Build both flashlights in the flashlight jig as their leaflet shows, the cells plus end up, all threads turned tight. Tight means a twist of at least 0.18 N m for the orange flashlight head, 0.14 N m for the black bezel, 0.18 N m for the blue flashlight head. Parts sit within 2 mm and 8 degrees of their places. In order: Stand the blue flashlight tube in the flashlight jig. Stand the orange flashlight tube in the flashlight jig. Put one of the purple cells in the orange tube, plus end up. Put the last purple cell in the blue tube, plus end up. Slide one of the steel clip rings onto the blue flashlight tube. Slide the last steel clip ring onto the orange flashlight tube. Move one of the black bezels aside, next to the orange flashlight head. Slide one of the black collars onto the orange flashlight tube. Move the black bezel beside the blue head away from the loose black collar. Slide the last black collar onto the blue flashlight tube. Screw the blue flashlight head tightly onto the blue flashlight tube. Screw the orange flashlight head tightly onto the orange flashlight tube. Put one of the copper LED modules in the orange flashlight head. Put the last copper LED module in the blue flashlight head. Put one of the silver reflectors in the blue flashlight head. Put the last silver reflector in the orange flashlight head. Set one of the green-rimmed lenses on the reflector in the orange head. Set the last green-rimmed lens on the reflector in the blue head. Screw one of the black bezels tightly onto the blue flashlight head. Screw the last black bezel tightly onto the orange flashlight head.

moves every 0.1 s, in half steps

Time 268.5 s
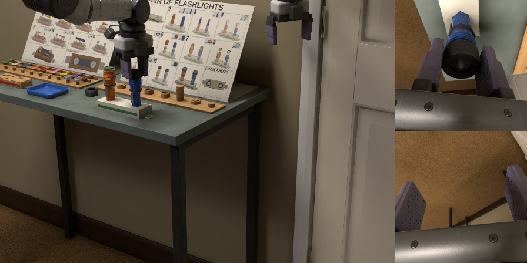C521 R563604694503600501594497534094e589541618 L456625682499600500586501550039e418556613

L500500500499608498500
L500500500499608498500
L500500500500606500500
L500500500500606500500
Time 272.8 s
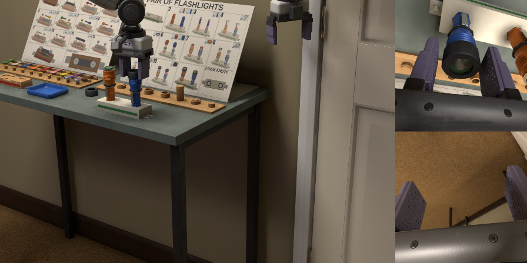C521 R563604694503600501594497534094e589541618 L456625682500600499410500543049e388533674

L500500500503394501500
L500500500501396502500
L500500500500394500500
L500500500502394499500
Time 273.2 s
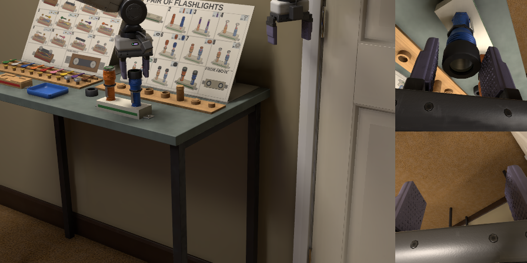C521 R563604694503600501594497534094e589541618 L456625682500600499406500465049e388539660

L499500498500394500500
L502500499500394500500
L501500502500394500500
L500502500502394499500
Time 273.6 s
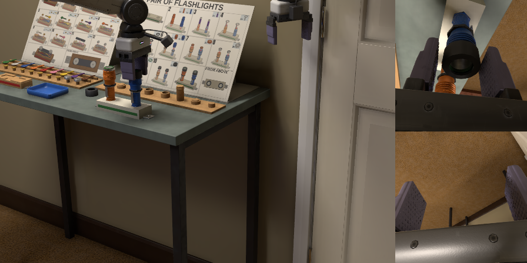C521 R563604694503600501594497534094e589541618 L456625682501600499460500408049e390543648

L500502500501394502500
L500500500501396502500
L501500502500394500500
L500500500500394500500
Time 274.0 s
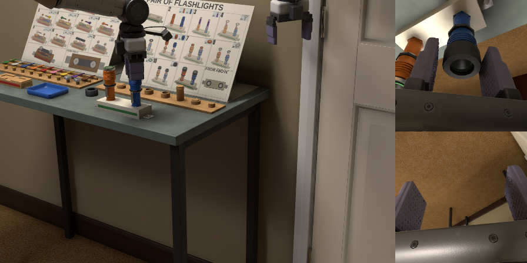C521 R563604694503600501594497534094e589541618 L455625682500600500538500408049e395547637

L502500499500394500500
L502500499503394501500
L500500500503394501500
L500500500500394500500e538516454
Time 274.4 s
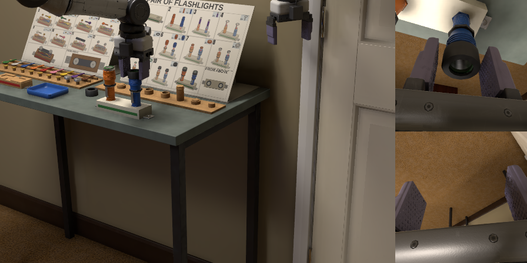C521 R563604694503600501594497534094e589541618 L456625682500600500593500463049e403551626

L500500500500394500500
L500500500500394500500
L502500499500396500500
L500500500501396502500
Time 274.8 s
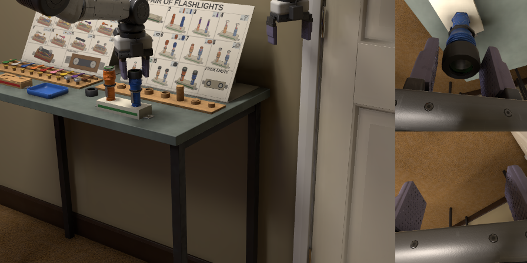C521 R563604694503600501594497534094e589542618 L456625682500600500591500541049e414555616

L500500500501394502500
L502500499500394500500e578512461
L500500500500402500500
L500500500501440502500
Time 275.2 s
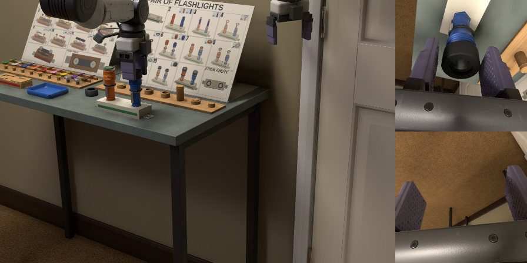C521 R563604694503600501594497534094e589541618 L455625682500600499536500593049e431558607

L500500500501478502500
L498500501
hold
L502500499500502500460
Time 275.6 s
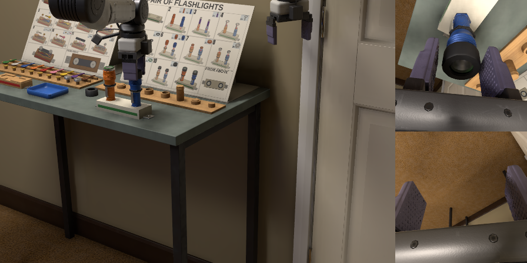C521 R563604694503600501594497534094e589541618 L455625682499600500527501596049e434558606

L500500500500502500460
L501500502500500500460
hold
L500500500500500500460
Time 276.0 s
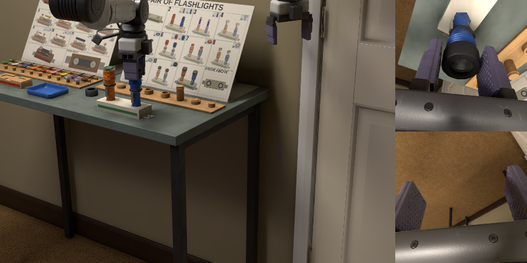C521 R563604694503600501594497534094e589541618 L456625682499600500527501596039e434558606

L498500501500500500461
L500500500500508500500
L500500500500544500500
L500500500500582500500
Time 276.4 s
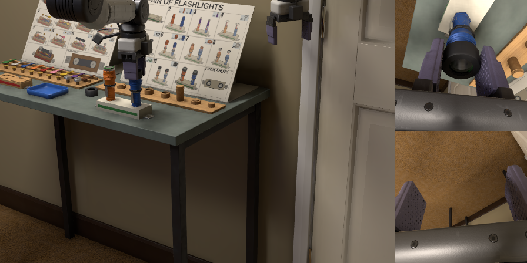C521 R563604694503600501594497534094e589541618 L456625682499600500540501592038e431558607

L498500501500600500500e414488540
L501500502500604500500
L501500502499604498500
L500500500499604498500
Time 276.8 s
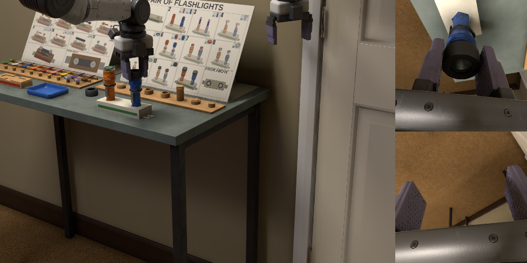C521 R563604694503600501594497534094e589542618 L456625682499600500592501538038e414555616

L500500500500606500500
L500500500500606500500
L500500500500604500500
L500500500500602500500
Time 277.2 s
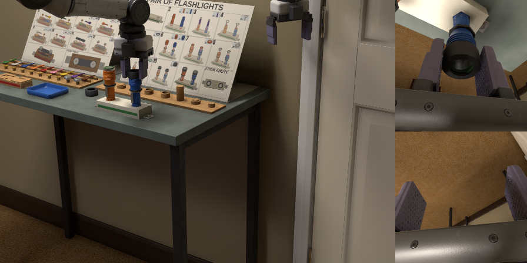C521 R563604694503600501594497534094e589542618 L456625682500600501592501461038e403551626

L500500500500604500500
L500500500498604501500
L500500500498604501500
L500500500500604500500e471480555
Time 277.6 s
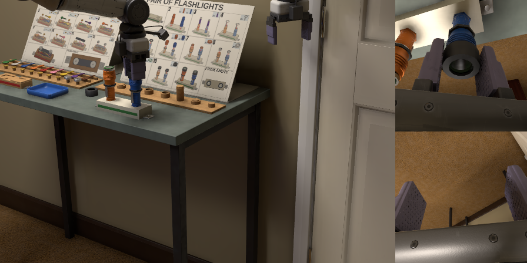C521 R563604694503600501594497534094e589542618 L456625682500600500538500407038e395548637

L500500500500604500500
L500500500498604501500
L500500500498604501500
L500500500500604500500
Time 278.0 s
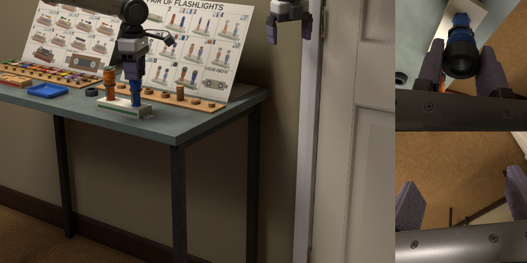C521 R563604694503600501594497534094e589542618 L456625682500600500461500408038e390543648

L500500500500602500500
L500500500500604500500
L500500500500604500500
L500500500500600500500
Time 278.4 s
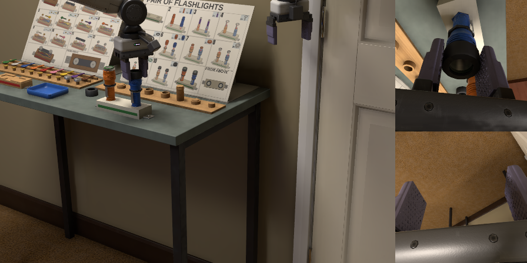C521 R563604694503600501594497534094e589542618 L456625682501600500407500462038e388539659

L498500501500580500500
L498500501500558500500
L500500500501548502500
L500500500501546502500
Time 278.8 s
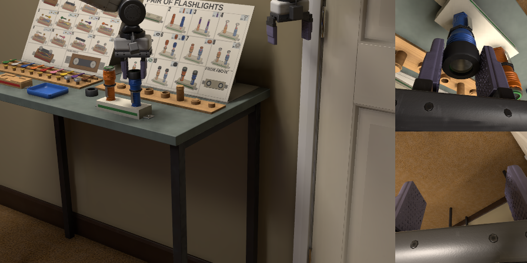C521 R563604694503600501594497534094e589542618 L456625682500600500401500511038e388536667

L498500501500546500500
L498500501500544500500
L500500500501544502500
L500500500501546502500
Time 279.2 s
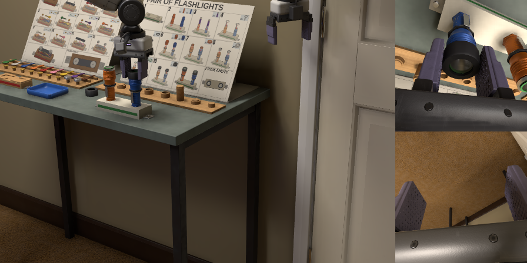C521 R563604694503600501594497534094e589542618 L456625682500600500410500544038e388534673

L498500501500548500500
L498500501500546500500
L498500501501546502500
L500500500501546502500
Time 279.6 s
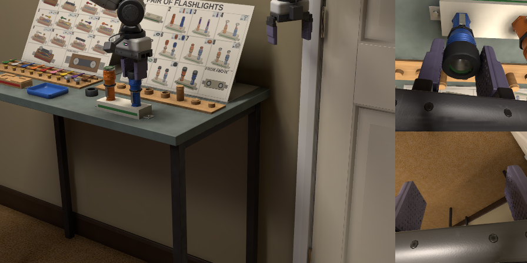C521 R563604694503600501594497534094e589542618 L456625682500600500430500572039e389531679

L501500502500536500500
L501500502500524500500
L500500500500518500500
L498500501500516500500
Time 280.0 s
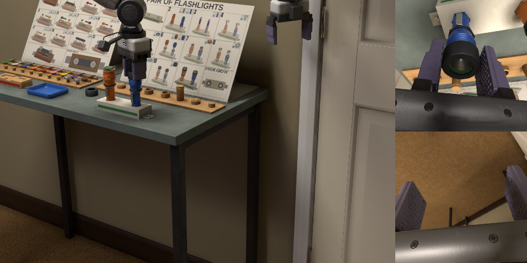C521 R563604694503600501594497534094e589542618 L456625682500600500446500584039e390530683

L498500501500516500500
L500500500500516500500
L501500502500518500500
L501500502500518500500
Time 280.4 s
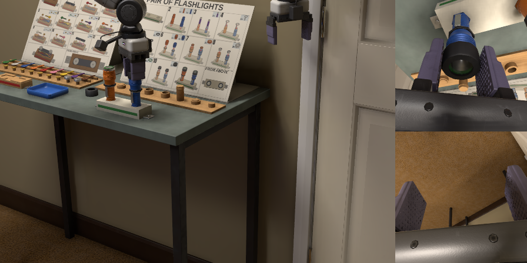C521 R563604694503600501594497534094e589542618 L456625682500600500456500590039e391529686

L500500500500516500500
L498500501500516500500
L497500499500516500500
L498500501501518502500
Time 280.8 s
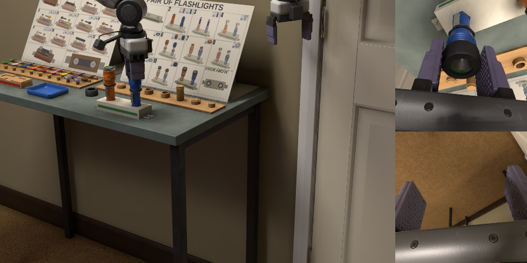C521 R563604694503600501594497534094e589542618 L456625682500600500466500594039e392528688

L498500501501530502500
L500500500500540500500
L501500502500528500500
hold
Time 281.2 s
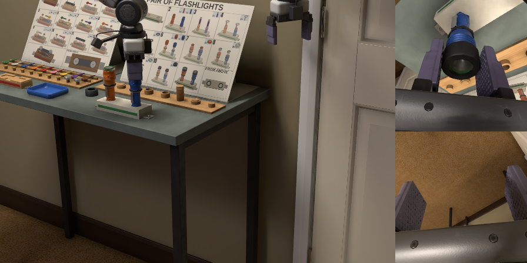C521 R563604694503600501594497534094e589542618 L456625682500600500487500599039e394526692

L498500501500502500500
hold
L500500500500502500510
hold
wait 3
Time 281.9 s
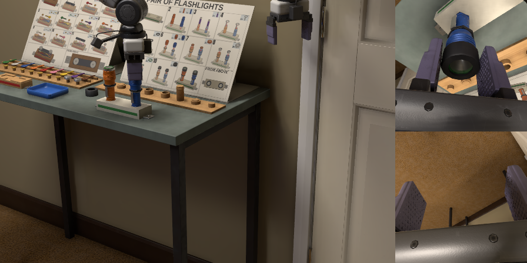C521 R563604694503600501594497534094e589542618 L456625682500600500487500599046e394526693

hold
L500500500500494500500
L500500500500454500500
L500500500500412500500
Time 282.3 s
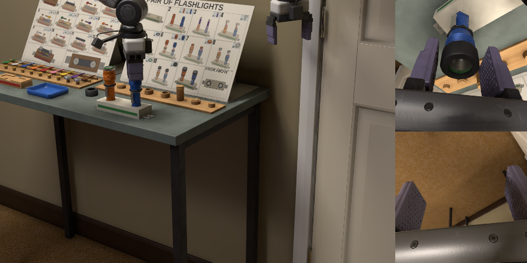C521 R563604694503600501594497534094e589542618 L456625683500600500474500597049e393527690

L499500498500394500500
L500500500500390500500
L500500500500390500500
L499500498502390499500
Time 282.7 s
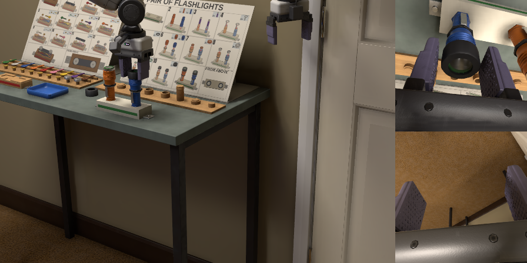C521 R563604694503600501594497534094e589542618 L456625682500600499412500547049e388533674

L500500500502390499500
L500500500500390500500
L500500500501392502500
L500500500501398502500
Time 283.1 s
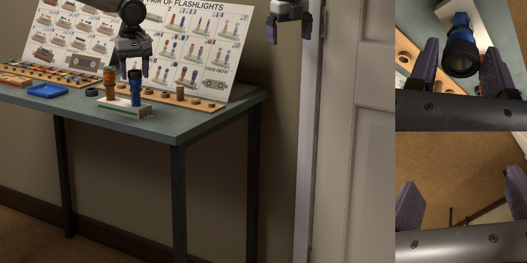C521 R563604694503600501594497534094e589542618 L455625682500600499406500467049e388539660

L500500500500436500500
L500500500
L501500502502498499500
hold
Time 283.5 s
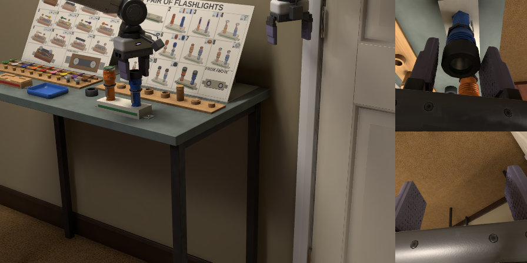C521 R563604694503600501594497534094e589542618 L455625682500600500419500441049e388540656

hold
L501500497500500500460
L501500497500504500460
L501500497500520500460
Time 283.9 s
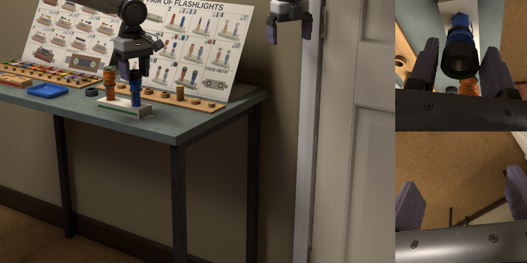C521 R563604694503600501594497534094e589542618 L456625682500600500417500444049e388540656

L503500501500536500500
L501500502500544500460
L500500500500544500490
L500500500500534500490
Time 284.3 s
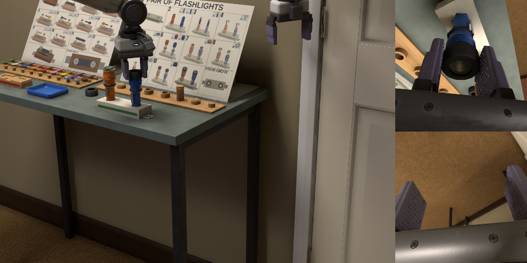C521 R563604694503600501594497534094e589542618 L456625682500600500404500471039e388539660

L500500500500524500490
L500500500500518500500
L500500500500500500500
hold
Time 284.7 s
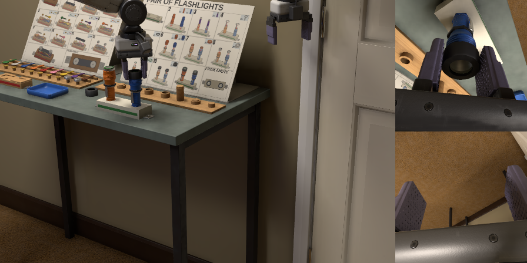C521 R563604694503600501594497534094e589542618 L456625682500600500403500477039e388538662

hold
hold
hold
L500500500500524500500
L500500500500550500500
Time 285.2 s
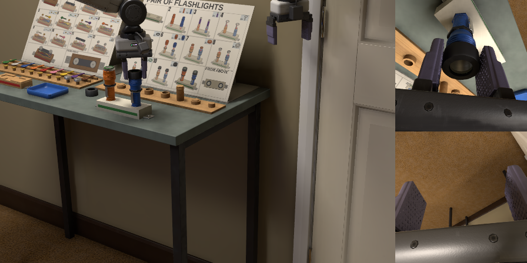C521 R563604694503600501594497534094e589542618 L456625682500600500401500489039e388538662

L500500500500562500500
L501500502500564500500
L501500502500564500500
L500500500500558500500
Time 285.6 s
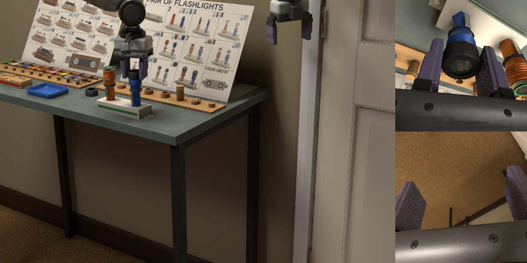C521 R563604694503600501594497534094e589542618 L456625682500600500406500534039e388535670

L500500500500536500500
L500500500500514500500
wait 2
L500500500500502500517
hold
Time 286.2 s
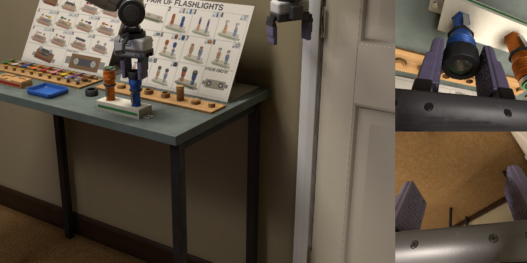C521 R563604694503600501594497534094e589542618 L456625682500600500410500544039e388534673

hold
hold
hold
hold
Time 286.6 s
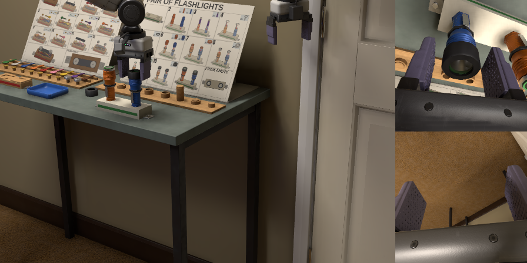C521 R563604694503600501594497534094e589542618 L456625682500600500410500544056e388534673

L500492500
L500480500500498500500
L497466503500486500500
L492452509500466500500
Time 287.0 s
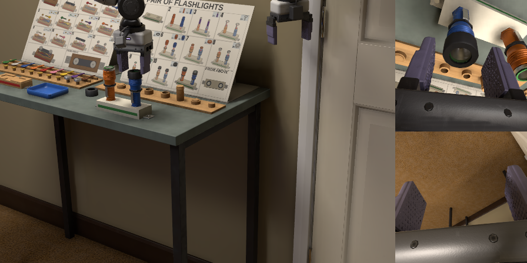C521 R563604694503600501594497534094e589542618 L455620683500600500407500537056e386532672

L483446520498444501500
L472448536498426501500
L459460551500416500500
L451480557500412500500
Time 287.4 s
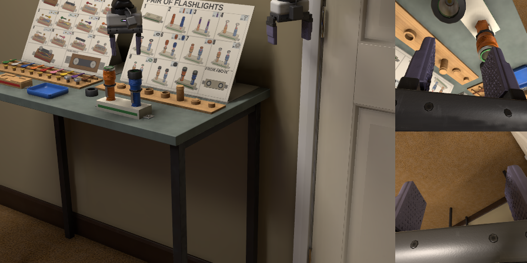C521 R563604694503600501594497534094e589541618 L448610691500600500402500482056e380528666

L448498562500410500500
L449510564500410500500
L450520562501412502500
L452528559501412502500
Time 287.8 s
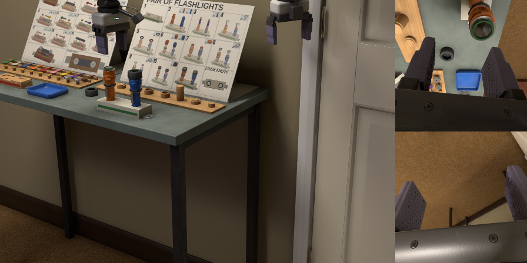C521 R563604694503600501594497534094e589541618 L437613705500600499435500424056e379527662

L453532559500412500500
L453536557500412500500
L455542556503412501500
L457546551503412501500
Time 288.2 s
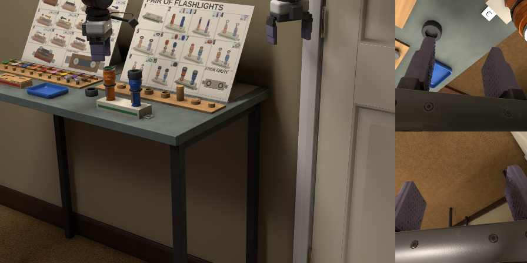C521 R563604694503600501594497534094e589542618 L427621717500600500497500400056e383532662

L461550548500412500500
L461556548500412500500
L467558542501412502500e541534518
L473558534501412502500
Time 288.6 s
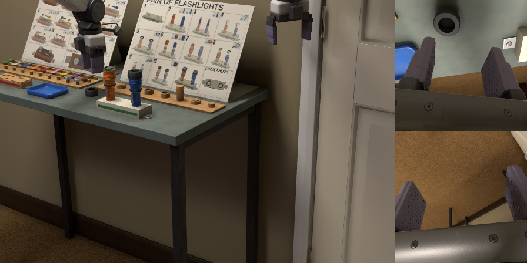C521 R563604694503600501594497534094e589542618 L419633727500600499560499420056e391540665

L481554525501414502500
L488548514501418502500
L494536506503430501500
L497522503502452499500
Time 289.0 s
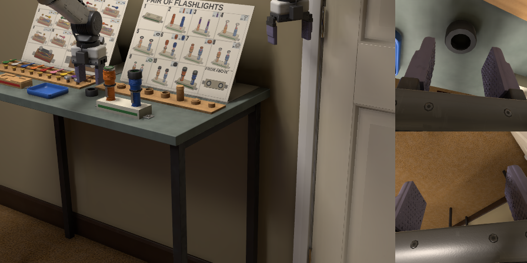C521 R563604694503600501594497534094e589542618 L417643729500600500593500464056e400547666

L498512501500474500500
L501504502500490500500
hold
hold
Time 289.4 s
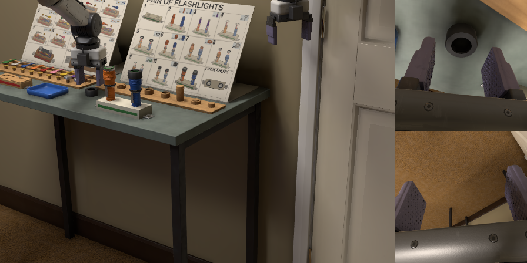C521 R563604694503600501594497534094e589542618 L417644730500600500596500472056e402548666

L500512500
L500522500
L502528499501500502500
L500528500
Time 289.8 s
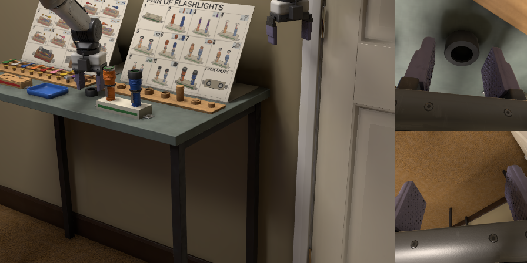C521 R563604694503600501594497534094e589542618 L417648730500600500596500472056e405549668

L500526500
L501518502
L500510500
L500502500
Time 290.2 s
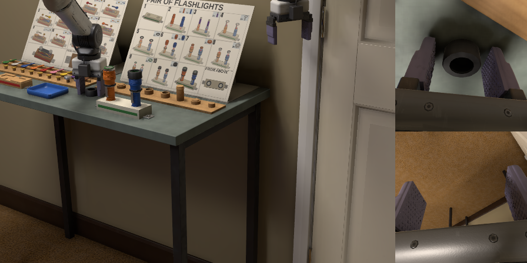C521 R563604694503600501594497534094e589542618 L417652730499600500596501472056e408551670

hold
hold
L500500500500502500460
L500500500500502500460
L500500500500500500460
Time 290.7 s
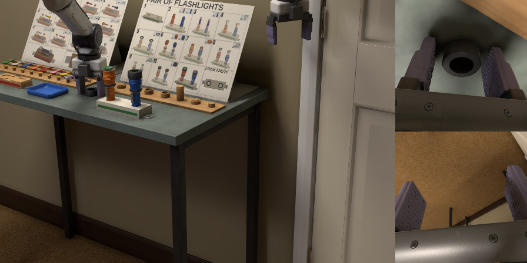C521 R563604694503600501594497534094e589542618 L417652730499600500596501471056e408551670

hold
L500500500500500500460
L500500500500500500460
L500500500500500500490
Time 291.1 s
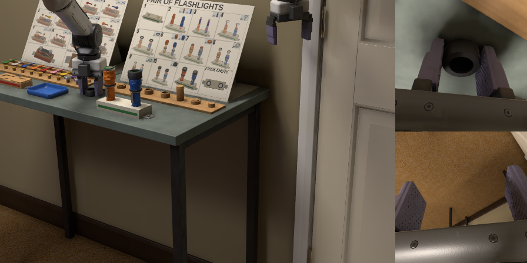C521 R563604694503600501594497534094e589542618 L417652730499600500596501471039e408551670

L500500500500500500490
L500498500500500500490
L500488500500498500500
L502476499500494500500
L503464495502478499500
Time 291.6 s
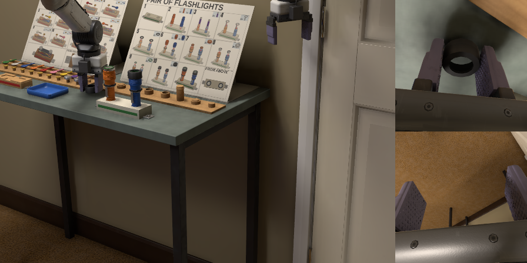C521 R563604694503600501594497534094e589542618 L417648730499600500597501475039e406550668

L505458488501456497500
L510452480503434497500e469494453
L517446474503418497500
L519446467503410495500
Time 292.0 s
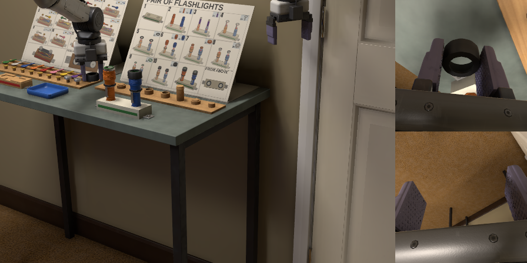C521 R563604694503600501594497534094e589542618 L420637725501600503596499527039e400549658

L520448464504408492500
L522450462504408492500
L523452459502408493500
L524456457502408493500
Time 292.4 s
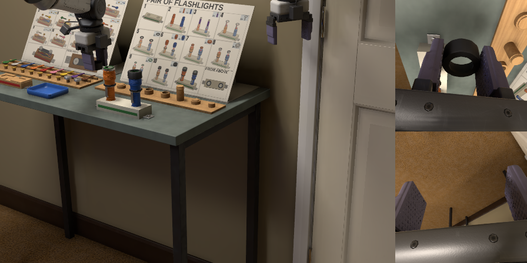C521 R563604694503600501594497534094e589542618 L424626716503600507557493582039e399551643

L526458456501408491500
L528460456501408489500e528510430
L527462454501408489500e534510428
L529466451501408489500e546514427
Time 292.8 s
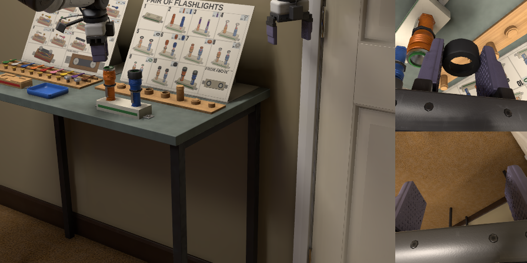C521 R563604694503600501594497534094e589541618 L430617707505599510491490599039e405553627

L529474451501408489500e560516425
L527484454500408487500e572516429
L523496461500408485500e581516439
L516510472498412486500e586518454
